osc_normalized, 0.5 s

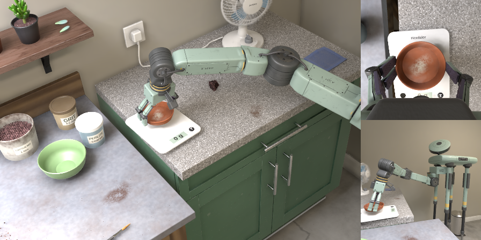R 790 435 59, 29 0 -96, 0 -100 0, 106. Camera -299 999 1089, 65 -38 -66, -57 -82 -8

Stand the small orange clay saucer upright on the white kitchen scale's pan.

[0.001, 0.010, -0.022, 0.000, 0.000, 0.000, -0.69]
